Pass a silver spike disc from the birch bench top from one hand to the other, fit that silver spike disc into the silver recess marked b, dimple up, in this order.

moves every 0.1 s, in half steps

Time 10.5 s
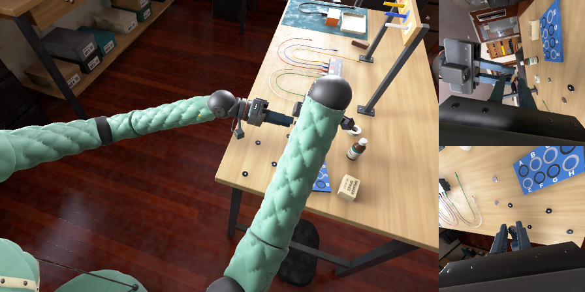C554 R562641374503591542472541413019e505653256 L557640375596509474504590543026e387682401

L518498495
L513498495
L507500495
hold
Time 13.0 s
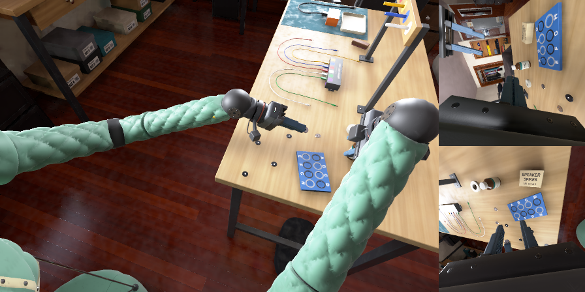C554 R589631344503591542472541413034e517646240 L567643371593528478482590540002e401681397

R562492426e518484469 L535514475498492535500
R548492439 L534516472498492535500e576478477
R534494454 L534518477498492535500
R521496470 L533522474497492537500
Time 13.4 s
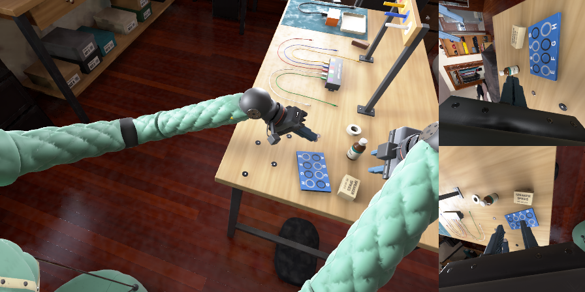C554 R599631333503591542472541413034e521644233 L575648366584551482458583537002e415676394

R513498482 L532522476497492537500
L529524477498492535500
L525528477497492534500
R496494498 L522532478497492534500e568474467
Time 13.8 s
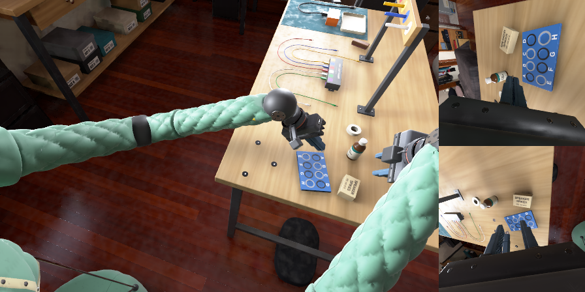C554 R601631332503591542472541413034e522644231 L581653361571568485438572532002e429669391

L519538480498492535500e565476463
L514542485498492535500e559476467
L508540488497492532500e550478471
L501534494498494526500e538484477
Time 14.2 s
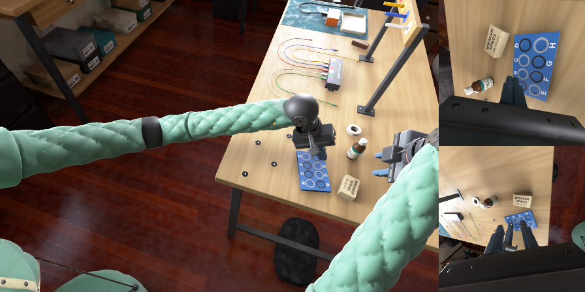C554 R601631332503591542472541413034e522644232 L584664358551585487419552526002e440664385

L497524496499496520500
L496514498500498513500
L497504496
hold
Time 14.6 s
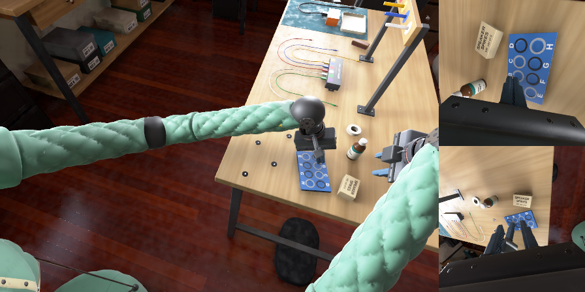C554 R601631332503591542472541413034e522644232 L584667358544589487415546525002e443663384

hold
hold
L499500497
L499504497
L498506499
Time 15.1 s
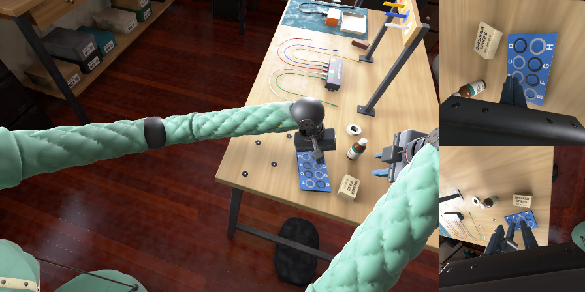C554 R601631332503591542472541413034e522644232 L584668358544589487415546525002e443663383

L496506498
L496506498
L499506497
L499504497
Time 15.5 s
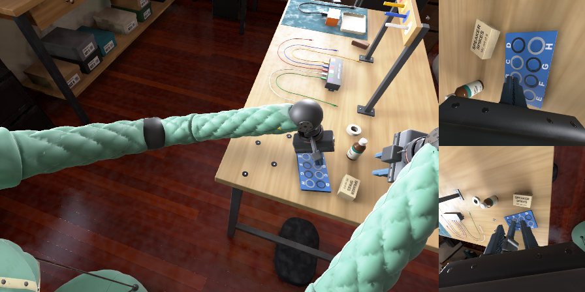C554 R601631332503591542472541413034e522644232 L584671358544589487415546525002e442664384

L499504497
L498502499
L498502499
L499502497
